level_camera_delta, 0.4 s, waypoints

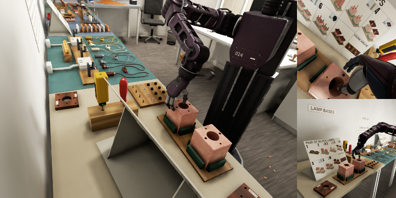R 157 396 546, 27 95 15, -85 31 -44, 41, tips 12 13 105, 20 66 106, 5 66 105, -8 34 55, -18 33 49. Base. Camera 519, 6 57 82, 99 -10 0

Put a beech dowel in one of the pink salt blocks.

R500489499500500500499t500500500i500500500m500500500r500499500l500500500 B500500500
